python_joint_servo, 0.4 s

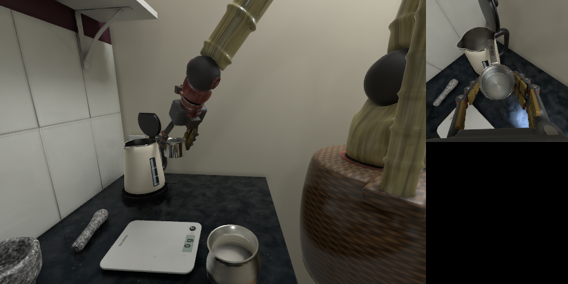R joints -47 -11 63 91 105 -29 114, 511 330 226, 64 0 -77, -1 -100 -1, 76. Torso joints 398. Camera -79 620 400, 77 -59 -25, -61 -79 -1
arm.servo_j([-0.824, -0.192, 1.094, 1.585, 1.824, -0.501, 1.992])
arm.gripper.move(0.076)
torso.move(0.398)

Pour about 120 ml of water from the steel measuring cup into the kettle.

arm.servo_j([-0.759, -0.003, 0.869, 1.514, 1.945, -0.414, 1.690])
arm.gripper.move(0.067)
